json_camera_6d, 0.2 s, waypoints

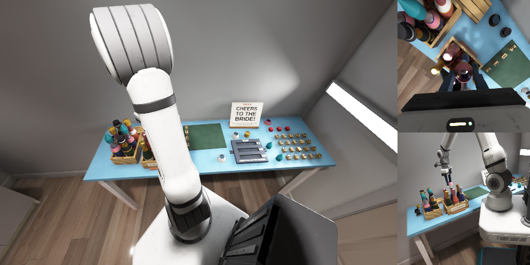R -232 -28 732, 0 66 75, 62 -59 52, 43. Base. Head -57 49. Camera 765, 0 -66 -75
{"arm": {"position": [-0.232, -0.028, 0.732], "rotation": [-0.785, -0.469, 0.406, 0.620, -0.590, 0.517], "gripper": 0.043}, "base": [0.000, 0.000, 0.000], "head": [-0.994, 0.849]}

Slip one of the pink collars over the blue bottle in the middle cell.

{"arm": {"position": [-0.228, -0.019, 0.733], "rotation": [-0.785, -0.465, 0.410, 0.620, -0.590, 0.517], "gripper": 0.043}, "base": [0.000, 0.000, 0.000], "head": [-0.991, 0.848]}
